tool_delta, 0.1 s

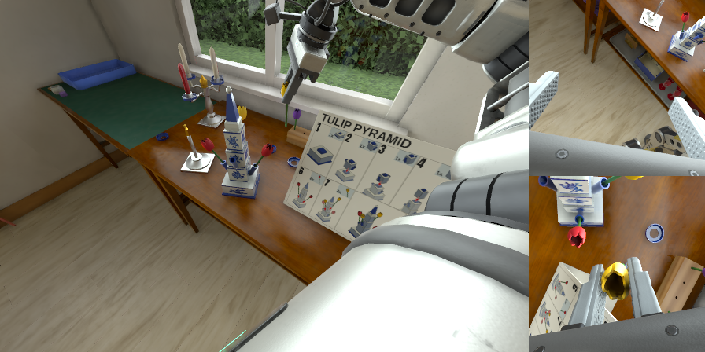R 54 197 449, -30 94 19, -7 -22 97, 22. L -431 24 -99, 0 68 73, 99 -7 7, 110. Base. Head -33 48. Camera 514, 0 74 67, 100 0 0

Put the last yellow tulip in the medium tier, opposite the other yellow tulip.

R547469498499500491492 L500500500 B500500500
